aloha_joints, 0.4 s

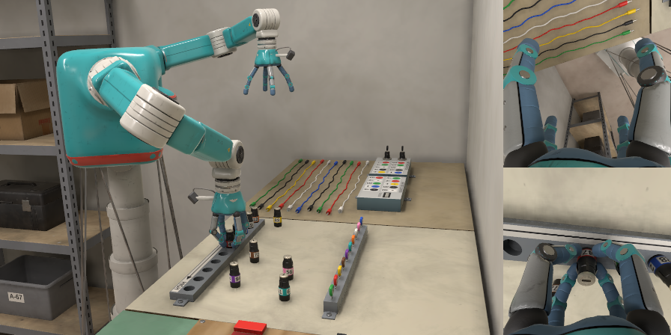R joints 32 81 -67 130 61 -68 37, 274 -363 30, -1 -1 -100, 91 41 -1, 22, tips 0 -18 123, 17 0 122, 0 18 123, -18 0 122. L joints 94 41 -64 90 -80 101 -19, 459 108 341, 0 0 -100, 0 -100 0, 126, tips 0 73 123, 73 0 123, 0 -73 123, -73 0 123. Torso joints 516. Base. Camera 185 -1582 498, 12 97 -23, 99 -13 -5
[1.639, 0.714, -1.114, 1.577, -1.394, 1.770, -0.339, 1.00, 0.000, 0.073, 0.123, 0.073, 0.000, 0.123, 0.000, -0.073, 0.123, -0.073, 0.000, 0.123, 0.562, 1.411, -1.162, 2.262, 1.067, -1.179, 0.640, 0.18, 0.000, -0.018, 0.123, 0.017, 0.000, 0.122, 0.000, 0.018, 0.123, -0.018, 0.000, 0.122, 0.516, 0.000, 0.000, 0.000]

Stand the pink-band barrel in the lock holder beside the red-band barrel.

[1.639, 0.715, -1.114, 1.577, -1.394, 1.770, -0.339, 1.00, 0.000, 0.073, 0.123, 0.073, 0.000, 0.123, 0.000, -0.073, 0.123, -0.073, 0.000, 0.123, 0.571, 1.428, -1.153, 2.283, 1.085, -1.188, 0.644, 0.30, 0.000, -0.025, 0.123, 0.025, 0.000, 0.122, 0.000, 0.025, 0.123, -0.026, 0.000, 0.122, 0.516, 0.000, 0.000, 0.000]
